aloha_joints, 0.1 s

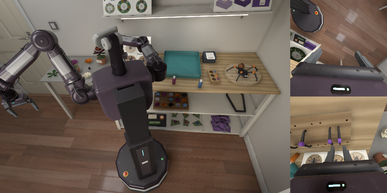R joints 95 6 -108 44 -77 7 155, 666 -112 138, 16 -8 -98, 44 90 0, 26. L joints 156 8 93 113 40 51 126, 192 589 319, 0 0 -100, 0 100 0, 110. Torso joints 730. Base. Camera -617 67 1031, 65 -18 -74, -34 -94 -7
[2.722, 0.136, 1.627, 1.968, 0.692, 0.891, 2.203, 1.00, 1.662, 0.099, -1.881, 0.760, -1.345, 0.116, 2.714, 0.24, 0.730, 0.000, 0.000, 0.000]

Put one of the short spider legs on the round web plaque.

[2.722, 0.137, 1.628, 1.967, 0.692, 0.892, 2.204, 1.00, 1.641, 0.088, -1.885, 0.744, -1.329, 0.109, 2.713, 0.24, 0.730, 0.000, 0.000, 0.000]
